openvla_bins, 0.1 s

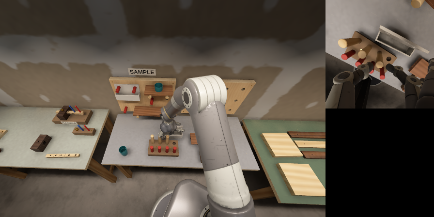R 36 198 955, 0 64 77, 89 -36 30, 33, tips 0 -29 176, 30 125 157, 0 27 178, -30 121 160. Base. Head 28 50. Camera 1045, 0 -64 -77

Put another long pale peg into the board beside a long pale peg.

128 133 134 128 128 128 41 128 129 128 128 128 128 128 127 128 128 128 128 128 128 128 128 128
